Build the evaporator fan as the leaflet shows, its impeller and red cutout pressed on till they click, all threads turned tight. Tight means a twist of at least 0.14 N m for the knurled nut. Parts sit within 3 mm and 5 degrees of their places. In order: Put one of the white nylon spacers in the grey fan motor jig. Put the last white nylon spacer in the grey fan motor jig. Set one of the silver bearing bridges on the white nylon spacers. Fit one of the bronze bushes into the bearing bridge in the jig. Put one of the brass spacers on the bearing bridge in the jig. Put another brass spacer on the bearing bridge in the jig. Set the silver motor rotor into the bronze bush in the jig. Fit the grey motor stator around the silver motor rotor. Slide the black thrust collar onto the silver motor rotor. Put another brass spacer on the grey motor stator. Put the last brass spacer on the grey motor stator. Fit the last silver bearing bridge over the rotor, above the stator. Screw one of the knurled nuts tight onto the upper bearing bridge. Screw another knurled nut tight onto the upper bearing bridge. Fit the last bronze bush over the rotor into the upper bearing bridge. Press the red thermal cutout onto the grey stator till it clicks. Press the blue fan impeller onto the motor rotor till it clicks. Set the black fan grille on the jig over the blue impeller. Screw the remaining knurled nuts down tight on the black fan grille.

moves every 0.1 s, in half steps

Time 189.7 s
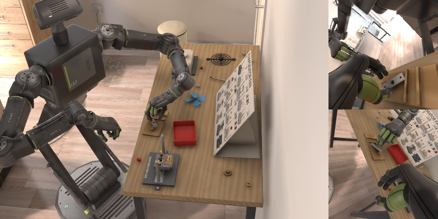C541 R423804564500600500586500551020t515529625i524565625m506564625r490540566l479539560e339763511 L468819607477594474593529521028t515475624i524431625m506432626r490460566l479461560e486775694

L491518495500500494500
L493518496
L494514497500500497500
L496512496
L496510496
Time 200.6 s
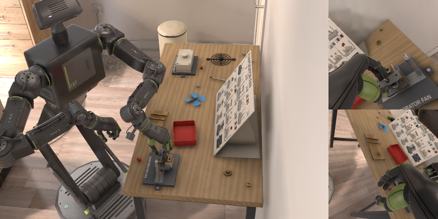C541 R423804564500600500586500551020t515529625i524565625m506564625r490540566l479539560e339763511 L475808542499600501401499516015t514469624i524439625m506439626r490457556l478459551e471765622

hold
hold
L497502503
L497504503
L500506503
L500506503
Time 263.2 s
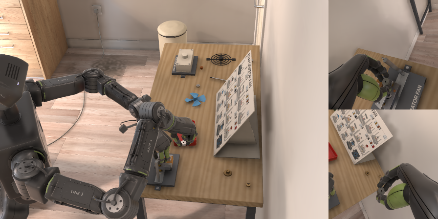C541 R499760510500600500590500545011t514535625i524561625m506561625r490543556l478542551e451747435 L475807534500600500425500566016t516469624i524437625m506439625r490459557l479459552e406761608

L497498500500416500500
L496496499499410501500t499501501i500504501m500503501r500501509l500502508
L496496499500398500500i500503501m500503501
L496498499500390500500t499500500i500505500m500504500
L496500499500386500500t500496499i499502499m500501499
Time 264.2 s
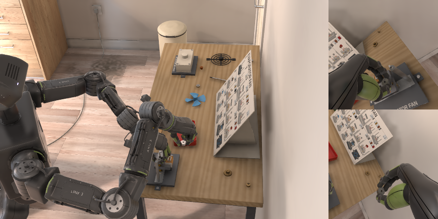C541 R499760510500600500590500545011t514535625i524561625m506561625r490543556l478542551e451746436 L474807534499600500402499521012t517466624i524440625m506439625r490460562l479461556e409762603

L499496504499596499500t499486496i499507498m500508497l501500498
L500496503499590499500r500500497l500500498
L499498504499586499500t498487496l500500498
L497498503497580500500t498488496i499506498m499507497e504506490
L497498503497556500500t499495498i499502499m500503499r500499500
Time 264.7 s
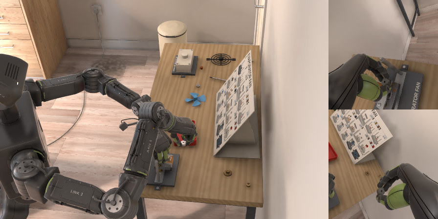C541 R499759510500600500590500545011t514535625i524561625m506561625r490543556l478542551e451746435 L474807534499600500445500583011t517466624i524440625m506439625r490460559l479461553e407761607

Lt500501500i500499500m500499500r500500501l500500501
L499498501500480500500t500503500i500497500m500497500
L499498501500444500500t500504500i500496500m500496500r500500501
L497496500500422500500e495512506
L497496500500412500500e501528490
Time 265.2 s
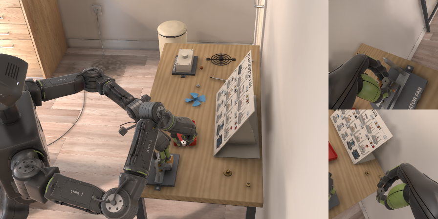C541 R499760510500600500590500545011t514535625i524561625m506561625r490543556l478542551e451746435 L474807534499600500418499557020t517470624i524436625m506435625r490460560l479461554e406761608

L499498499500404500500t498496500i500504500m500505500r500500506l500500505e510532471
L499496499500394500500i500504500m500505500
L496498499500386500500i500504500m500505500
L497498497501384499500t500501500i499500500m500501500
L496498499501426499500t501495498i499502499m500502498r500500499l501500500e524492441
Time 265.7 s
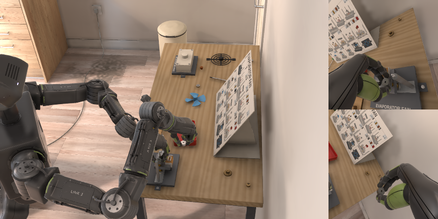C541 R499760510500600500590500545011t514535625i524561625m506561625r490543556l478542551e451747435 L474807533500600499407500465015t515469624i524438625m506439626r490460566l478461559e412766595

L497496500500516500500t502488496i499505498m500505497r500500497l501500497
L497496503501586501500t501486496i499506498m500507497
L497496506500610500500t501489497i499504499m500505498r500500497e470492571
L499496504500608500500t499488496i499505498m500506498r500500497l500500498e474476561
L499496501499598499500t498487496i499507498l500500498
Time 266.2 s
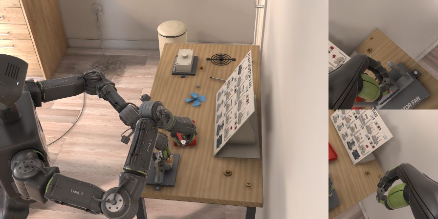C541 R499759510500600500590500545011t514535625i524561625m506561625r490543556l478542551e451746436 L474808534499600500405499531011t518466623i523439625m506440625r491460562l479461556e407762606

L499496501499588499500r500500497l500499498
L499496501499586499500r500500497l501499498e499500501
L499498501499580499500t498489496i499506498l500500498
L497498500499554499500t499495499i499503499m500502499r500500501l500501500
Lt500501500i500499500m500499500l500501501
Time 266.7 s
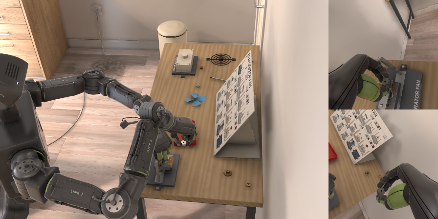C541 R499760510500600500590500545011t514535625i524561625m506561625r490543556l478542551e451746435 L474807534500600500447500585011t517466624i524439625m507440625r491460559l479460553e407762607

L497498500499480501500t500503500i500497500m500497500
L497496500500442503500t500503500i500496500m500496500l500500501
L497496500500420500500m500497500e496510504
L497496500501412499500t500501500i500499500m500497500r500500501l500500501
L497498500500408500500t498496500i500503500m500504500r499500506l500500505
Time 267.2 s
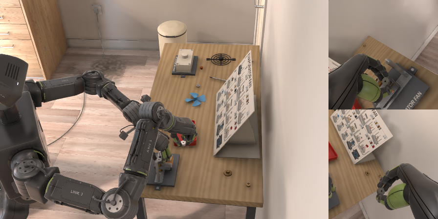C541 R499760510500600500590500545011t514535625i524561625m506561625r490543556l478542551e451747435 L474807534499600500409499542019t517470624i524435625m507436625r491460561l479461555e406763607

L499496499499402499500
L496500499499394499500i500504500
L496500499500390500500t500502500i500504500m500503500
L497500497500414500500i500504500m499500500e528492431
L497498497501498501500t502495499i499500500m500502499
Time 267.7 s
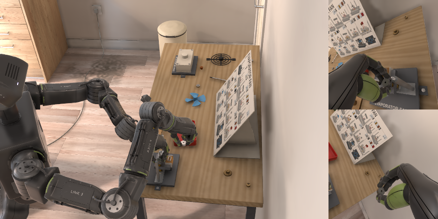C541 R499760510500600500590500545011t514535625i524561625m506561625r490543556l478542551e451746435 L474807534501600499407500462015t514470624i524440625m506440626r490460566l478461560e413764593

L496498502501574501500t502487497i499501499m500505498r500499498l501500498
L496498507500604500500t502482495i499505498m500508497r500500497e469494575
L497498506500606500500t500483495i499506498m499508497l501500497
L499498504500598500500i499507498m499509496r500500497
L500498503500590500500t497486495r500500497l501500498
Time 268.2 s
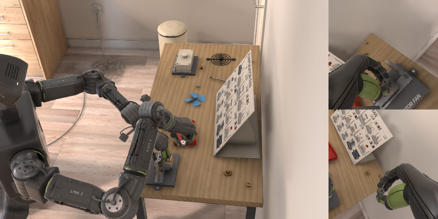C541 R499759510500600500590500545011t514535625i524561625m506561625r490543556l478542551e451747436 L474807534499600500413499549011t518466624i523440625m506440625r490460563l479461556e407762607

L500498503500586500500r500500497l501500498e497496506
L499498504499582499500r500500497l500500498
L499498504497562500500t498492498i500503499m500504498r500500499l500500499
L499498504497532500500t501500500i500499500m500500501r500500501l500500501
L500498503500492500500t500502500i500498500m500498500
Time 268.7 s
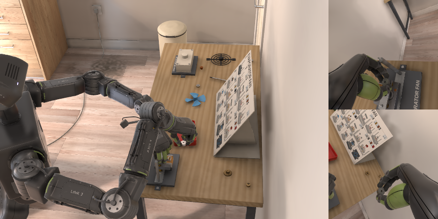C541 R499760510500600500590500545011t514535625i524561625m506561625r490543556l478542551e451746435 L474807534500600500449500586012t518467624i524439625m506440625r490460560l479461555e407763606

L499498501500452500500t500504500i500496500m500496500
L499498501500426500500i500496500m500496499r500500501e493510507
L499496501499414499500i500498500
L497496500499410499500t497495500i500504500m500505500r500499504l500500504
L496496499500400500500t497495500i500504500m500504500
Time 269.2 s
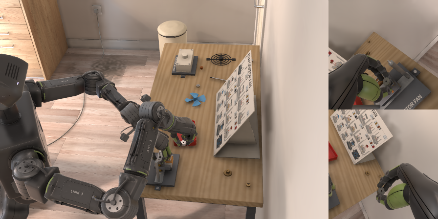C541 R499760510500600500590500545011t514535625i524561625m506561625r490543556l478542551e451746435 L474807534500600500408500539019t517470624i524436625m506436625r490460563l479461557e407764607

L497498497500392500500t498495500i500504500m500505500
L497500497500386500500t500497499i500501500m500500499
L497500497500400500500t503490497i499503499m500503499r500500499l500500499e531498422
L497498500500478500500t504484494i499506498m500505497r500500497l501500497
L497498503500564500500t504483494m500507497e484488550
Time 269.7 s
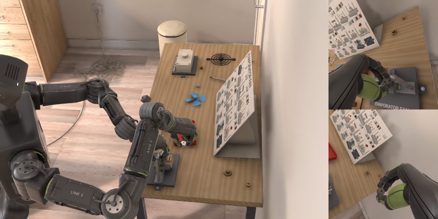C541 R499760509500600500590500545011t514535625i524561625m506561625r490543556l478542551e451747436 L474807533500600500406500465012t515466624i524440625m506440625r490460564l479461558e412764594

L499498507500604500500i499506498m500508497r500500497l501499497
L500496506500608500500t502484495m500507498r500500497
L501496501500600500500t500484495i498507498m500505498l500500498
L500496500500592500500t498485495i498508497r500500497l500500498
L500498500499588499500e496492510
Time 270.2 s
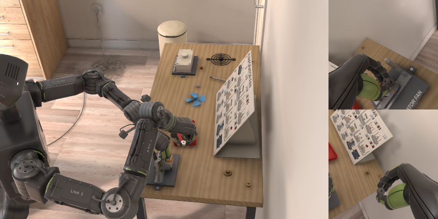C541 R499760510500600500590500545011t514535625i524561625m506561625r490543556l478542551e451747435 L474807534499600501420499560010t518465624i523439625m506442624r490460560l479460554e406763607

L499498501499584499500r500499497l500499498
L497498503499568499500
L497498500497538500500
Lt498486495i499507498r499499498l500499498
L497498500500502500500t498489497i499505499m500503499
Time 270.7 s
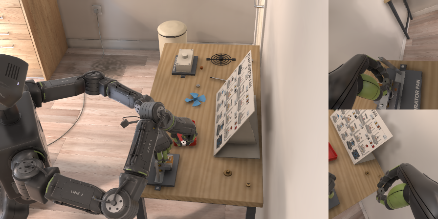C541 R499760510500600500590500545011t514535625i524561625m506561625r490543556l478542551e451747435 L474807534500600499449500586010t517465624i523439625m506441624r490458557l478458551e407763606

Lt498490497r500499499
Lr500498499
Lt499494498i500503499m500502499r500499500
Lt500499500i500501500m500501500r500501500
L497498500500488500500t500502500i500498500m500498500
L496498499500458500500t500503500i500496500m500496500
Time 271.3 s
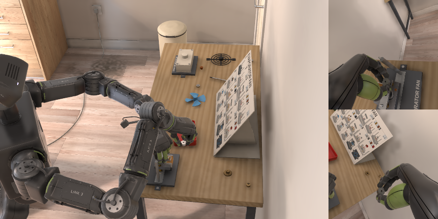C541 R499760510500600500590500545011t514535625i524561625m506561625r490543556l478542551e451747435 L474807534499600500446500584013t517468625i524438625m506441625r490458556l478458551e407763606

L494498500500430500500t500503500i500495500m500495500e493504510
L496498502500416500500i500497500e496520499
L499496501500410500500t498495500i500504500m501503501r500501510l501503509
L499496499500404500500m501503501
L497498500500396500500m500504500
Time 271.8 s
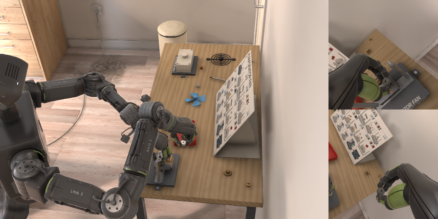C541 R499759510500600500590500545011t514535625i524561625m506561625r490543556l478542551e451746435 L474807534499600500403499524015t515468625i524437625m506438626r490460564l479461557e407765605

L496500499500388500500t500498500i500503500m500501500
L496500499501392499500t502493498i499502499m500503498e536494414
L497498500501460499500t503486495i499506498m500506497r500500497l500500498
L499498501501552501500t504481493i499508497m499509496l501500497e489484539
L499496504501600501500r500500497
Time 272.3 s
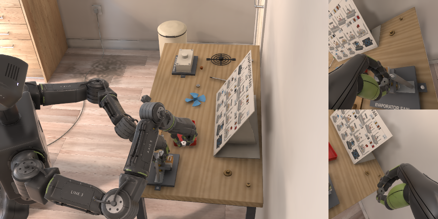C541 R499760509500600500590500545011t514535625i524561625m506561625r490543556l478542551e451746436 L474808534499600500402499478011t515466624i524439625m506440625r490460564l479461558e411764597

L499496504500612500500r500500497l501499497
L500496503499604499500t500483494m500506498r500500497
L500496500499596499500l500500498
L500496500499588499500i498508497r500500497l500500498
L499496501497584500500e504490498
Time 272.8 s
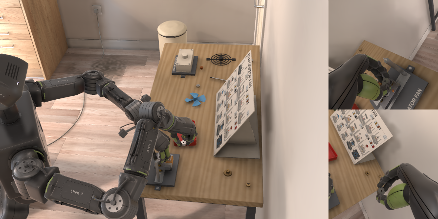C541 R499760510500600500590500545011t514535625i524561625m506561625r490543556l478542551e451746435 L474808534499600501424499564010t518465624i524439625m505441625r490460560l479461554e406763608

L497496500497572500500t499489497i499505499m500504499
L497496500499542499500t500498500i500501500m500501500r500500501l500500501
L497496500499506499500t500502500i500499500m500499500
L497498500500462500500t500503500i500496500m500496500
L497496500500430500500t500504500i500495500m500495500r500500501e495492512
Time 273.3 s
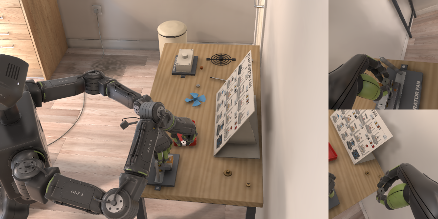C541 R499760510500600500590500545011t514535625i524561625m506561625r490543556l478542551e451747435 L474808534499600500439500579015t517468625i524437625m505440625r490460560l479460554e407762607

L497496500500418500500t500503500
L497498500500416500500t498497499i499502500m501502500r500500505l500501504
L497498500500408500500t498494499i499505500m501504500r500500506l500501505e514512470
L497498500500396500500t498494500m501505500
L496498499500388500500t499501500i500505500
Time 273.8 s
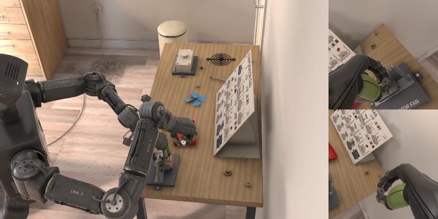C541 R499759510500600500590500545011t514535625i524561625m506561625r490543556l478542551e451746435 L474807534499600500400499509014t515467624i523438625m506440625r491460566l479461559e409763603

L496498499500386500500t501497499i500501499m500502499e535502415
L496498499501444499500t503490497i499503499m499504498r499500498l500499498e519490455
L497498500501536499500t504482494i499505498m499507496r500500497l501500497
L497498503500594500500i499506498m499508496l501499497
L499498504499610501500t502489497i500504499m500505498r500500497l501499497e469488572
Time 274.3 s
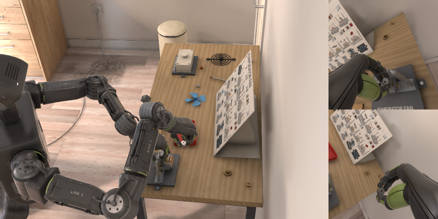C541 R499759510500600500590500545011t514535625i524561625m506561625r490543556l478542551e451746436 L474808534500600500400500495011t517466624i523439625m506441624r490460564l479461557e410763600

L500496503500606500500t500488496i499506498m500505498r500500497e478480550
L500496500500596500500t498487496i499507498m500505498l500500498
L500496500499588499500t498486495i498508497m500506497r500500497l500500498
L499498501499582499500l500500498
L499498501499574499500t498489496i499505498m500504498
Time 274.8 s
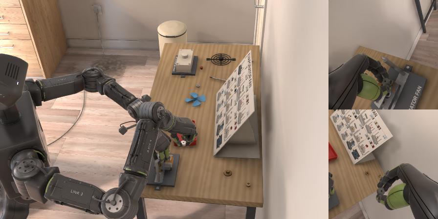C541 R499760510500600500590500545011t514535625i524561625m506561625r490543556l478542551e451746435 L474808534500600500432499573010t518465624i523439625m505442624r490460559l479460553e406761608

L497498500499550499500t499496499i500502500m500501500r500500501l500500501
L497498500500514500500t500501500i500499500m500499500
L497496500500470500500t500503500i500497500m500496500
L497496500500436500500t500504500i500496500m500495500e493498513
L496496502500418500500e494518503
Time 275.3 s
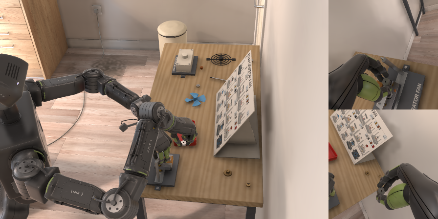C541 R499760510500600500590500545011t514535625i524561625m506561625r490543556l478542551e451746435 L475807534500600500430500572017t518469624i523436625m505438624r490460560l479460554e406762608

L496498502500412500500t498500500i500500501m501499500r500500503l500501502
L499496499500406500500t497496500i500504500m501503500r500500506l500501505
L499498499500396500500i500505500m501503501
L496500499500390500500t499496500i500506500m500503501
L496500499500386500500t500499500i500501500m500499500e535500415
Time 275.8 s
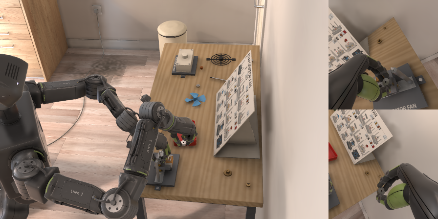C541 R499760510500600500590500545011t514535625i524561625m506561625r490543556l478542551e451746435 L474807534499600499401499490014t514468624i524439626m506439625r491460566l478461559e410765599

L497500500501436499500t502493498i499502499m500502499r500500499e523486448
L499498501501526499500t503486496i499505498m500506497r500500497l501500497
L497498506501588501500t502484494i499507497m499508496
L498496509501606501500r500500497e469490572
L499496507500604500500t500484495i499507498m499508497r500500497l501499498
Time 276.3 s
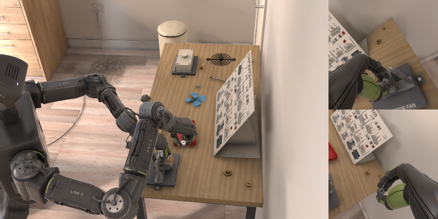C541 R499759510500600500590500545011t514535625i524561625m506561625r490543556l478542551e451746436 L474808534499600500401499512011t517466624i524440625m506439624r491460563l479461556e409762603

L502496504500596500500t498485495l501499498
L502496504499590499500r499500497l500500498
L499496504499584499500t497485495r499500497l500500498e499496504
L499498504499580499500t497487496i499506498m500506498r500500498
L499498504499556499500t499495499i499503499m500503499r501500500
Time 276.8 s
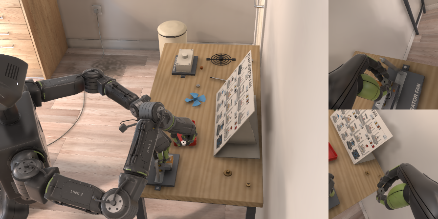C541 R499760510500600500590500545011t514535625i524561625m506561625r490543556l478542551e451747436 L474807534499600501435499576011t517466624i524440625m505440625r490460559l479460554e407762607

Lt501501500i500499500m500499500r500500502l501500501
L500498503500478500500t501503500i500497500m500497500
L500498503500442500500t500504500i500496500m500496500r500500501e495492512
L499496501500422500500e494514503
L497496500499414499500
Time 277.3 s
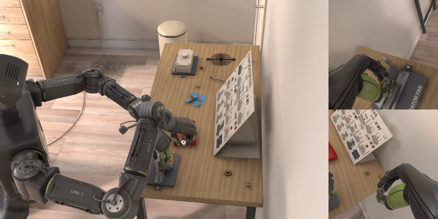C541 R499759510500600500590500545011t514535625i524561625m506561625r490543556l478542551e451746436 L475808534500600500427500569019t517470624i524436625m505436625r491460561l479460554e406763608

L499496499499406499500t498495500i500505500m501505500r499500505l500501505
L499496499500398500500i500505500m501505500
L496498499500390500500t498495500i500505500m501505500
L496500499500386500500t500497499i500501499m500500499
L497500500500420500500t502491497i499503498m500503498r500499499l500499499e527492435
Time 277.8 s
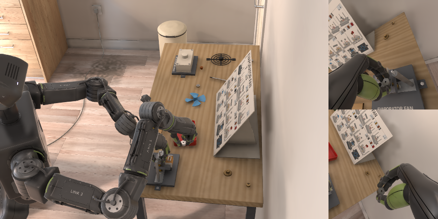C541 R499760510500600500590500545011t514535625i524561625m506561625r490543556l478542551e451746435 L474807534500600499404500473013t514468625i524440625m507440625r490460566l479461559e411766595

L497498500501506499500t503485495i498506498m499506497r500500497l500500497
L499496504501580501500t503484495i498507498m499508497e479486562
L497496506500606500500r500500497l501500497
L499496504500606500500t501484495i499507498r500500497
L500496503500598500500m500505498l501499498
